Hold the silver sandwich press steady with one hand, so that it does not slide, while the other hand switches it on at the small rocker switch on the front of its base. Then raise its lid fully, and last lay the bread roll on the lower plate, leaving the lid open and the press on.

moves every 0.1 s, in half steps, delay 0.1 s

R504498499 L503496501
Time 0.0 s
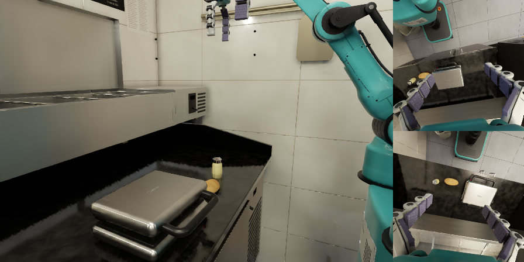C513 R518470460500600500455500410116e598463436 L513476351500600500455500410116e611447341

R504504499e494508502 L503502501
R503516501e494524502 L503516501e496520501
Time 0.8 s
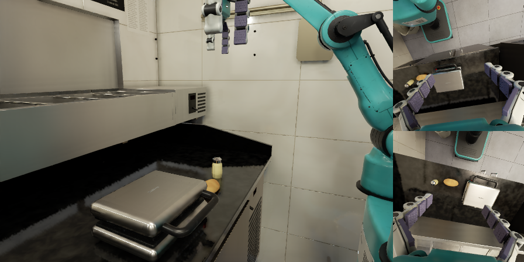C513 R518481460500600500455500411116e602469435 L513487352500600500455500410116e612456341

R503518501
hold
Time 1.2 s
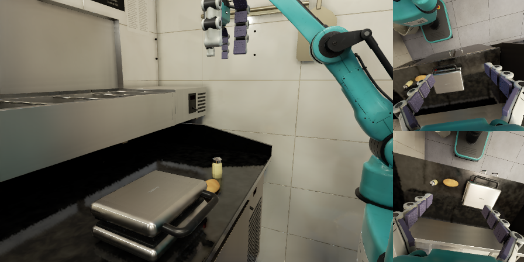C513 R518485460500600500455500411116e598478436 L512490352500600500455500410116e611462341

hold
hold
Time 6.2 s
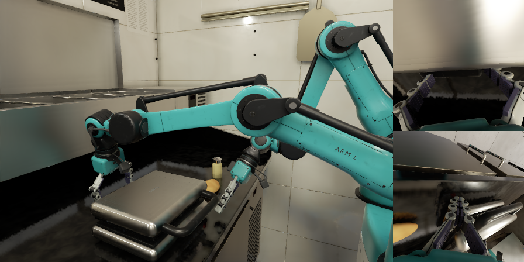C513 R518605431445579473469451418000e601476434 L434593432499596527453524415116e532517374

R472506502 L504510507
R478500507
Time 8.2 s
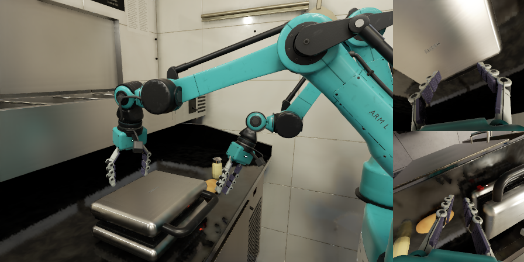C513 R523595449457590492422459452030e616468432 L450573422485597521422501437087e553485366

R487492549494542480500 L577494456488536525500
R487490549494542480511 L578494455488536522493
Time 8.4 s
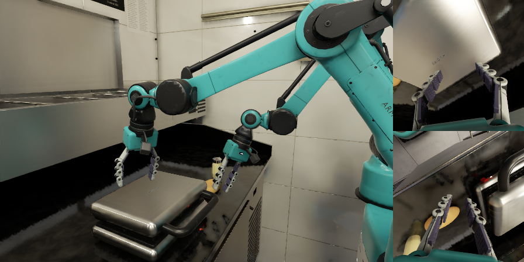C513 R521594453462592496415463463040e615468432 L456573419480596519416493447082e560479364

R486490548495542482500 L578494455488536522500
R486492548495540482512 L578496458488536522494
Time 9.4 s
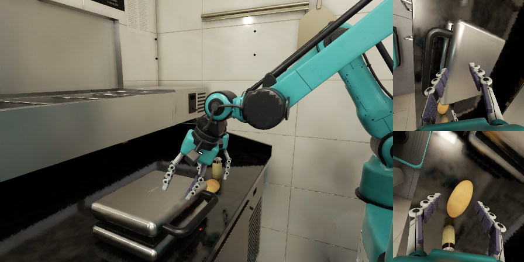C513 R515592475491600501403491524091e603476440 L489573401457588521410456501051e595463348

R492494532497528488500 L565522464489536524500
R497496517 L562530466489536524500
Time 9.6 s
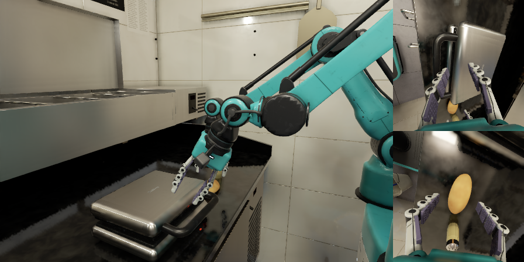C513 R514591479497600500407497536092e600479442 L495574397453585523414450513051e600462345

L557540469489536524500
L550544474488534522500
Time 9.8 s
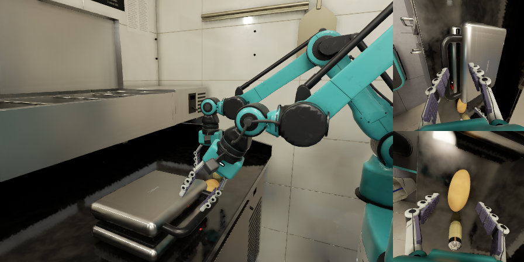C513 R513591481499600499409500541092e598480443 L500577394450583526420444523051e603462343

L532532483493524514500
L516516492
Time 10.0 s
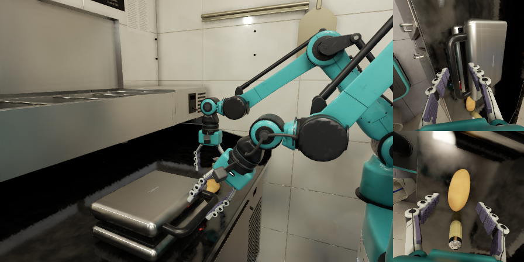C513 R513591481499600500409500542092e598480443 L504581392447580529428440533051e603462344

hold
hold
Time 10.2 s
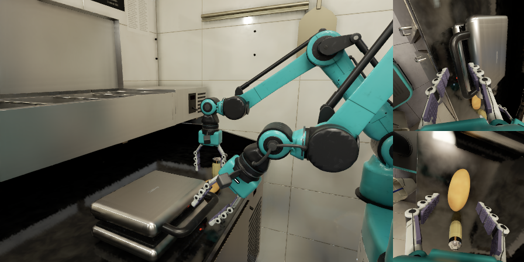C513 R513591481499600500409499542092e598480443 L506583391446578530431438538051e602462344

hold
hold
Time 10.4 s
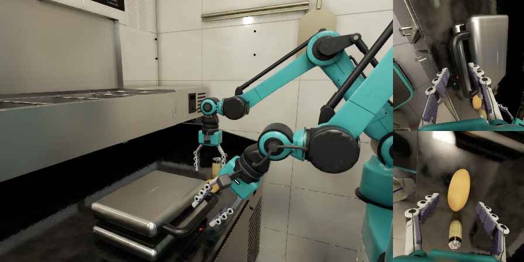C513 R513591481499600500409499541092e598480443 L506583391446579530431438538051e601462344

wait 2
L502498499
hold
L500498500
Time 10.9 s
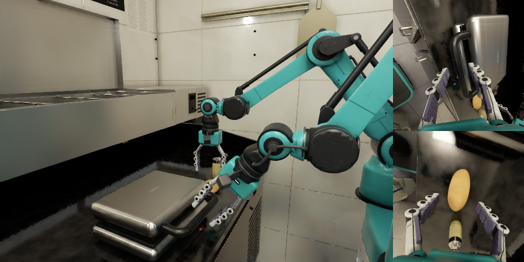C513 R513591481499600500409499541092e598480443 L506583391446579530431438538051e601462344

hold
hold
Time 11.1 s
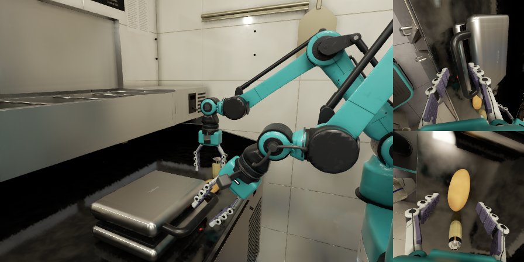C513 R513591481499600500409499541092e598480443 L506583391446579530431438538051e601462344

L503498501
hold
R502512499 L497506502498500501497
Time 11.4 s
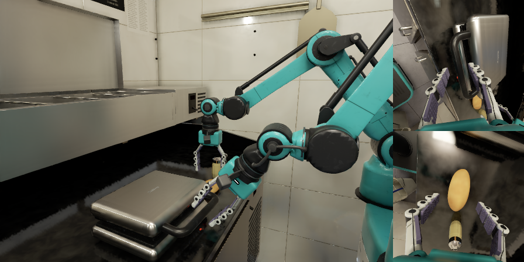C513 R513591481499600500409499541092e598480443 L506584391446579530431438538051e601462344

R501538497501498497500 L488520508
R501558497501496497496 L479532512497500499489
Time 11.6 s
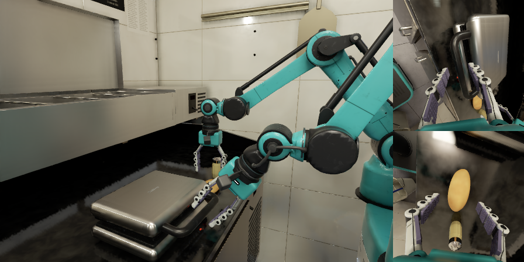C513 R513592481499600500409499541092e598480443 L506584391446579530431438538051e600462345

R501566497 L476536514
R501564497500498500493 L477534513500500500493
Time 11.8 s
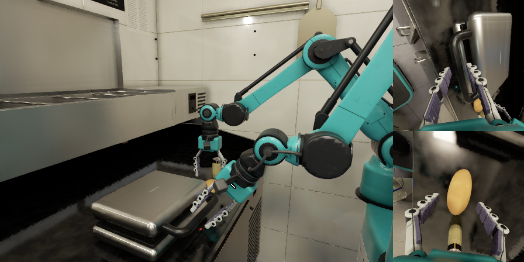C513 R513598481500600500408500540092e595482444 L504588393446579529431438538040e595463347

R503558498 L482528509
R503542498 L487518506
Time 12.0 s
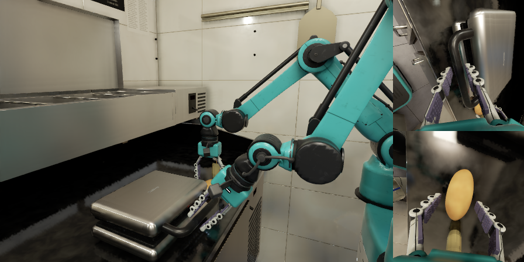C513 R513604481500600500408500540085e593485445 L501591394446579529431438538033e589464350

R502524499 L493508504
L498502501
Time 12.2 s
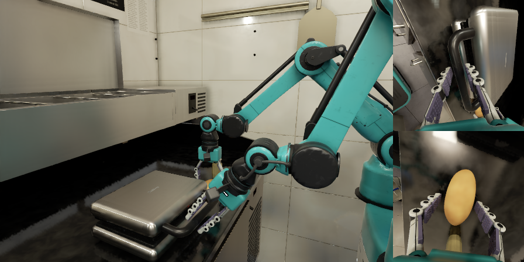C513 R513608480500600500408500540085e591487446 L500593395446579530431438538033e585465352

hold
R502496499500500500469 L502498499499500498484
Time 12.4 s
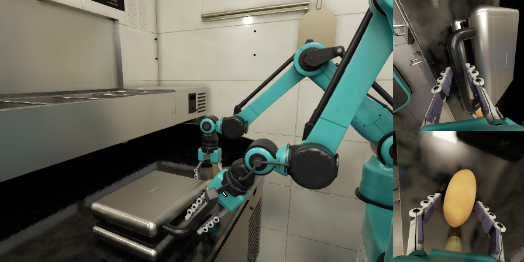C513 R513609480500600500408500540085e590487446 L500593395446579530431438538033e584466353

hold
hold
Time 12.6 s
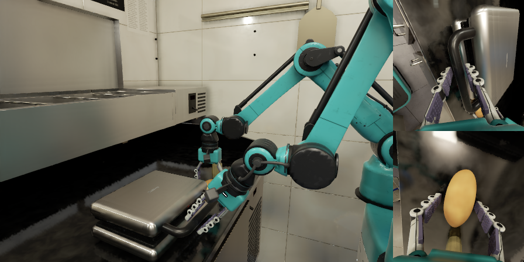C513 R513609480500600500408500540077e590488446 L500593395446579529431439538032e584466353

hold
hold
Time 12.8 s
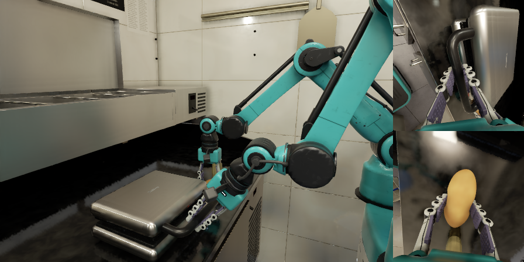C513 R513609480500600500408500540054e590488446 L500593395446579529431439538021e584466352

L506498498500500500500
R502494499 L504488499
R502492499 L503468498
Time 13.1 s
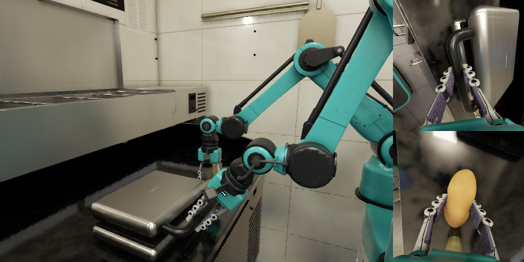C513 R513609480500600500408500540054e590487446 L500593395446579529431439538021e584466352

R503488498 L500438500
R503484498 L495408503
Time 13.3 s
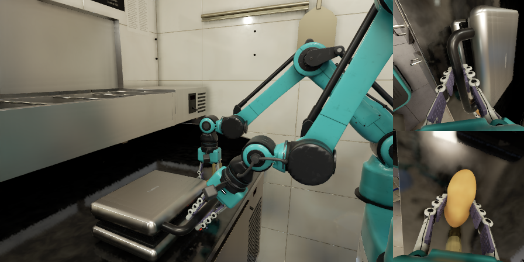C513 R513608480500600500408500540054e590487446 L499590395447579529430439538021e586465352

R502480496 L487388509
R499476496 L480372513
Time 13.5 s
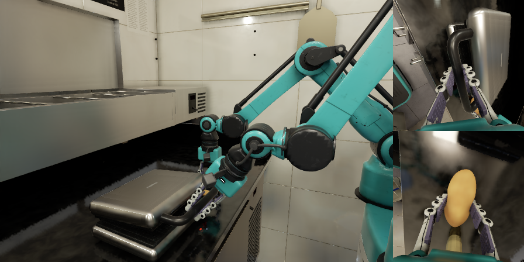C513 R513607480500600500408500540054e591487446 L499583395447580529430440538021e594463348

R499474496 L469368518
R499470496 L461370524
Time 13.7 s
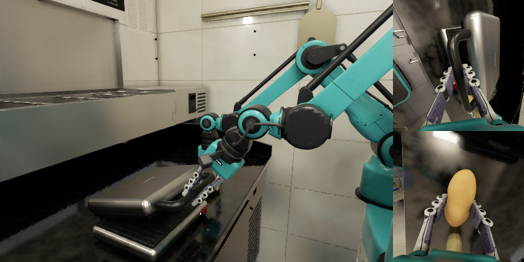C513 R513605480500600500408500540054e591486446 L497572396447580528430440538021e603462344

R499470496 L450374529
R498468494 L441380534
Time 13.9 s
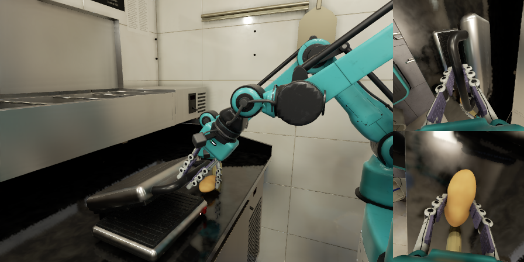C513 R513603480500600500408500540054e592485445 L493561398447580528430440538021e609462341

R497468492 L433388540
R497470492 L425396543
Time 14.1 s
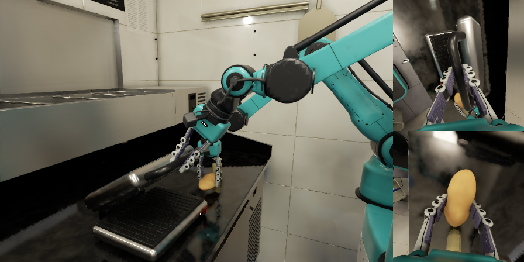C513 R512600479500600500408500540054e593484444 L488551401447580528430440538021e610462340

R497470492 L418402547
R497470492 L410412553502500503506
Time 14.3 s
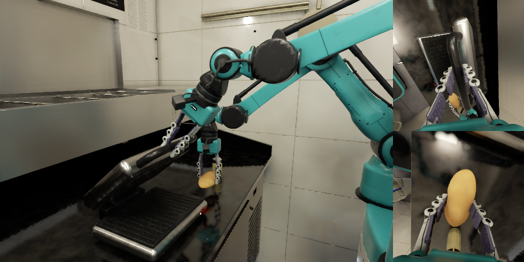C513 R512598478500600500408500540054e594483444 L482543405447580529430440538021e608462341

R496470491 L404418554
R495468489 L401430557
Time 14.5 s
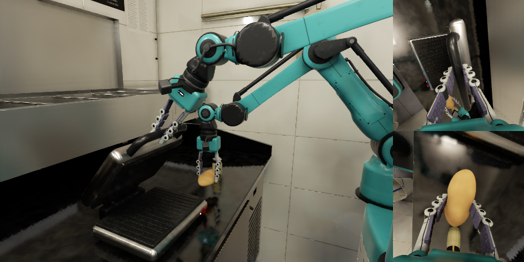C513 R511596478500600500408500540054e595482443 L474535409447580529430440538021e603462344

R495468489 L397436559
R494468487 L396444560
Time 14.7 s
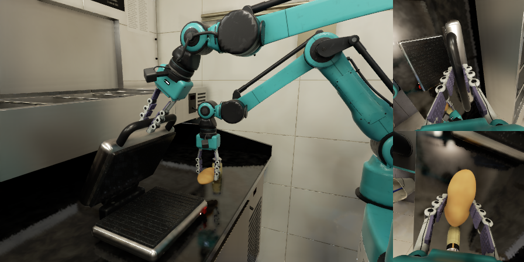C513 R511593477500600500408500540054e596481442 L465529414447580529430440538021e596463347

R494468487 L392454562
R494468484 L390462562
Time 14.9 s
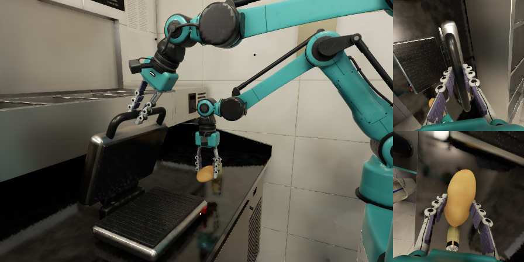C513 R510591476500600500408500540054e597481441 L456525419447580529430440538021e588465351

R494470484 L388472563
R496472486 L386484564
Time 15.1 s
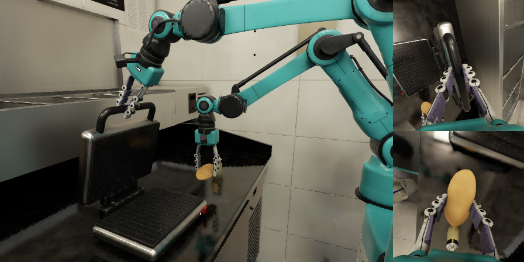C513 R510588474500600500408500540054e597480441 L446522425447580529430440538021e578468356

R495476489 L391494561
R496480491 L398506556
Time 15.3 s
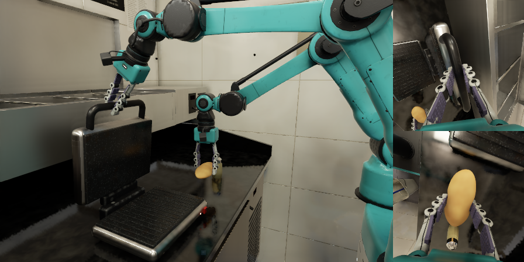C513 R509586473500600500408500540054e598479440 L436520430447580529430440539021e568474362

R496484491 L417508546
R499486491 L440508533
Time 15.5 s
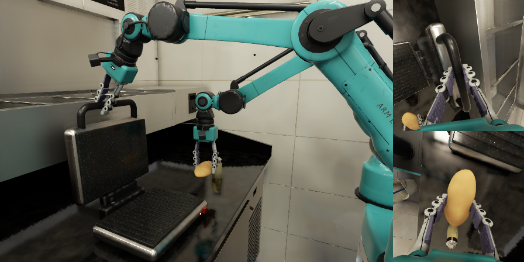C513 R508585473500600500408500540054e598479439 L427521435447580529430440539021e558481367

L467506519
R502492496 L487502509
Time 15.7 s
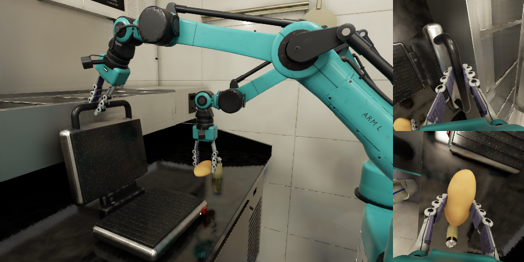C513 R508584472500600500408500540054e599478439 L422522438447579529430439538021e551489371

hold
hold
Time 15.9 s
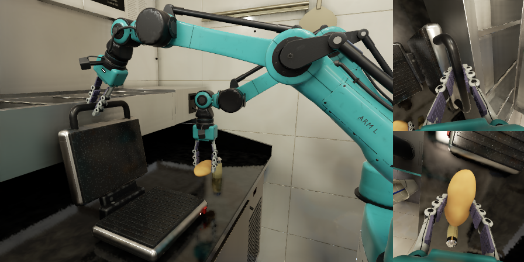C513 R508584472500600500408500540054e599478439 L421522439446579529431439538021e549491372

hold
R486496478500502500500 L502500499500500500514
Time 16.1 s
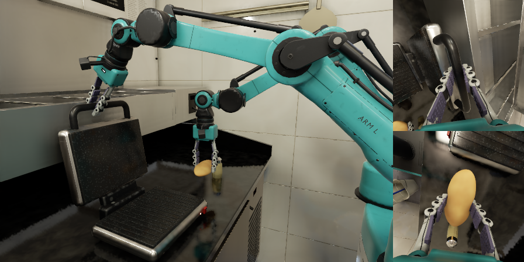C513 R508584472500600500408500540054e599478439 L421522439446579529431439538021e549492372

R467496455 L502500499500500500521
R447496427500504500500 L505494497
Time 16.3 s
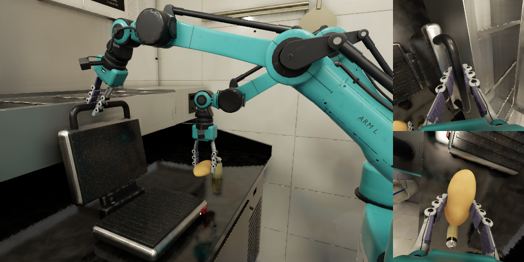C513 R507584470500600500408500540054e599478438 L420522439446579529431439538021e548492372

R434496412500506500500 L510486493500500500522
R427496402 L521468488
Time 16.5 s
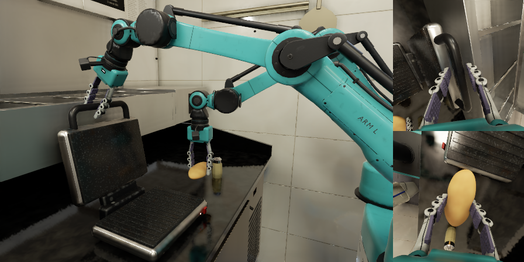C513 R502584464501600500409501541054e596480437 L421522439446579529431439538045e548492372

R426494400500506500500 L531456482500500500512
R426494400 L537438461
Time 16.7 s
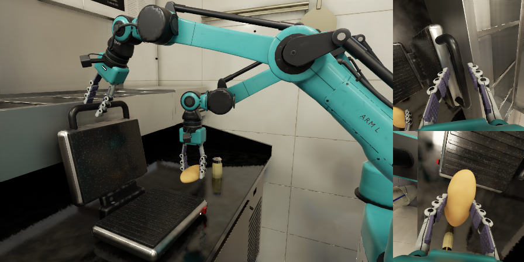C513 R495583455501600500410501543054e593482434 L422520438446579529431439538050e550490371

R426496400499506503500 L534430439500500500526
R425496399499506503500 L515440411
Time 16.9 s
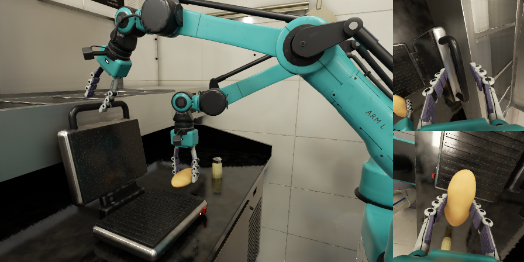C513 R488583447501600500410501544054e588485431 L425515434446579529431439538062e552487369

R426498400499506503500 L491458393500500500536
R431508407498506501500 L473476381
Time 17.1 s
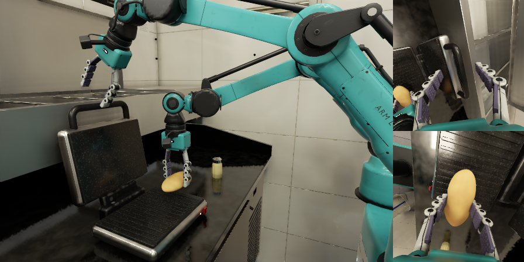C513 R482583438501600500411501546054e584488428 L426510426446579529431439538086e555483366

R437520417 L466484384500500500523
R451530434 L472486401
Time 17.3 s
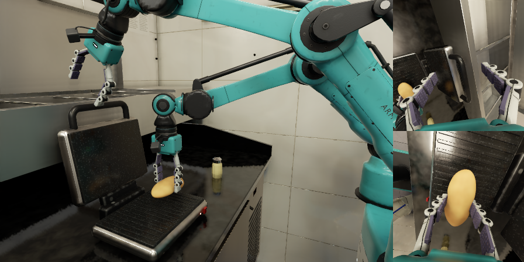C513 R476584430501600500412501548054e580493425 L423508416446579529431439538109e555482362

R465536451 L480488427
R479538468 L491490458
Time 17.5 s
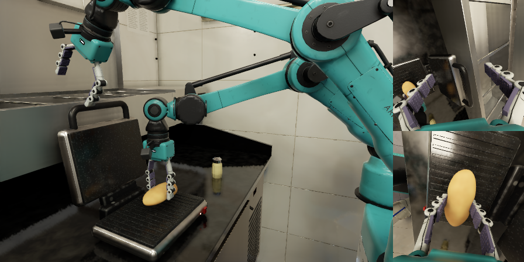C513 R471587424501600500412501548054e576498423 L420507407447579530431439538116e554482359

R488536482499502503534
R493522490
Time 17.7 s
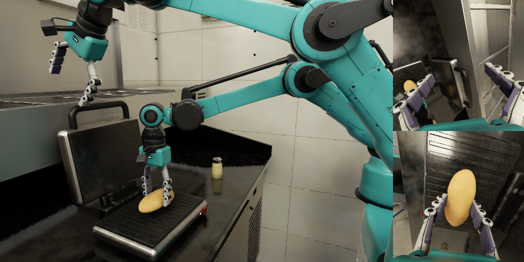C513 R469591421501600500412501548054e573502421 L420507404447579530431439538116e554482357

R499508496
R502500499500500500500
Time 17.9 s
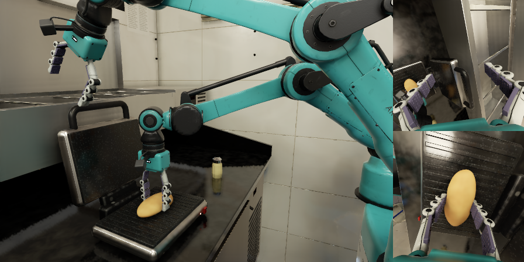C513 R468593420500600500413500549068e572503421 L419507404446579530431439538116e553482357

hold
R503496501 L503496501
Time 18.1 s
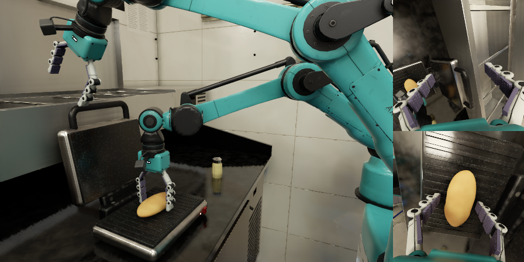C513 R468593420500600500413500549088e572503421 L419507403446579529431439538116e553482357

R503496501
hold
hold
